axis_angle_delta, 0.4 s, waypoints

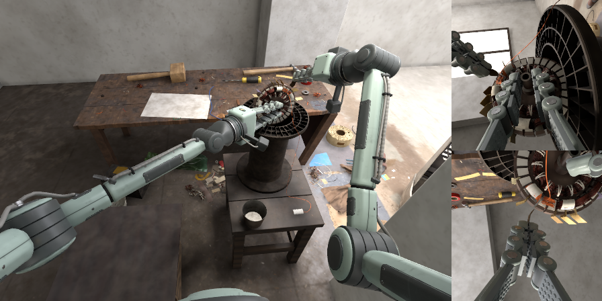R 745 -269 751, 81 22 -55, -2 94 35, 0. L 697 -200 678, 59 -80 -14, -20 3 -98, 15. Camera 148 -8 1091, 70 -7 -71, -9 -100 0

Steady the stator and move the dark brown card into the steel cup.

right position: 0.1 -0.4 0.4; rotation: 0.02 0.67 -0.74 0.8
left position: 0.0 0.0 0.0; rotation: -0.47 0.12 -0.88 0.6; gripper: 0.0
